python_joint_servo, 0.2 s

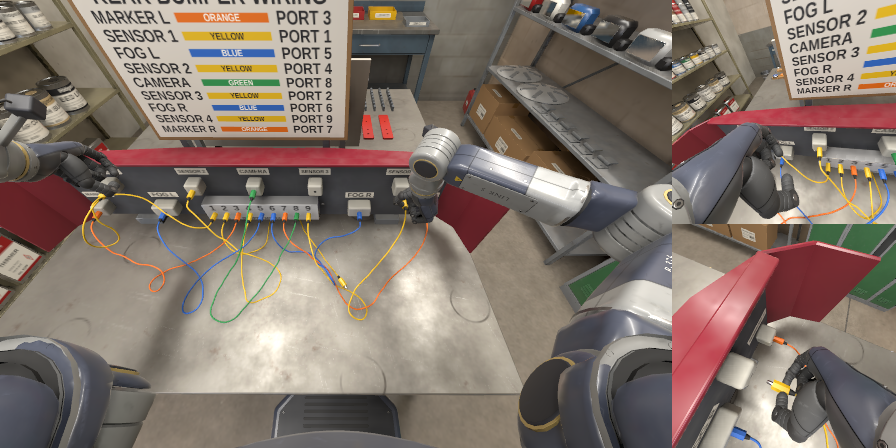R joints 42 87 -90 96 -109 90 -23, 526 -177 963, 32 46 -83, -5 -87 -50, 3, tips 19 34 106, 18 58 108, 6 45 62, -11 43 55, -22 42 50. L joints 84 73 -53 97 -109 85 -142, 473 447 1104, 19 -32 -93, -87 -50 0, 15, tips 18 -26 106, 17 -69 107, 6 -44 74, -10 -41 66, -22 -40 59. Torso joints 581. Base. Head 0 52. Camera 108 1 1435, 61 0 -79, 0 -100 0
right.servo_j([0.735, 1.524, -1.574, 1.680, -1.898, 1.564, -0.406])
right.gripper.move(0.003)
right.move_thumb(0.019, 0.034, 0.106)
right.move_index(0.018, 0.058, 0.108)
right.move_middle(0.006, 0.045, 0.062)
right.move_ring(-0.011, 0.043, 0.055)
right.move_little(-0.022, 0.042, 0.050)
left.servo_j([1.471, 1.279, -0.921, 1.693, -1.907, 1.489, -2.478])
left.gripper.move(0.015)
left.move_thumb(0.018, -0.026, 0.106)
left.move_index(0.017, -0.069, 0.107)
left.move_middle(0.006, -0.044, 0.074)
left.move_ring(-0.010, -0.041, 0.066)
left.move_little(-0.022, -0.040, 0.059)
torso.move(0.581)
base.move(0.000, 0.000, 0.000)
head.move(-0.002, 0.908)

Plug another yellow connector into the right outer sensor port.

right.servo_j([0.707, 1.528, -1.572, 1.610, -1.890, 1.551, -0.461])
right.gripper.move(0.000)
right.move_thumb(0.019, 0.041, 0.103)
right.move_index(0.020, 0.048, 0.103)
right.move_middle(0.006, 0.044, 0.063)
right.move_ring(-0.010, 0.043, 0.055)
right.move_little(-0.021, 0.042, 0.050)
left.servo_j([1.473, 1.279, -0.920, 1.694, -1.906, 1.490, -2.478])
left.move_index(0.017, -0.069, 0.108)
left.move_little(-0.021, -0.040, 0.059)
head.move(-0.005, 0.907)
